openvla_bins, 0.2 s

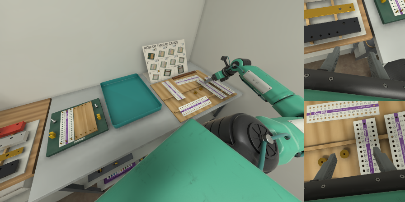R 440 -156 763, -27 22 94, 88 -33 33, 78. L -598 308 276, -5 10 99, 100 -6 5, 60. Base. Head -39 46. Camera 1346, 0 -69 -72

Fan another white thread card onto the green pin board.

147 129 137 128 129 128 181 128 128 128 128 128 128 139 128 128 128 128 128
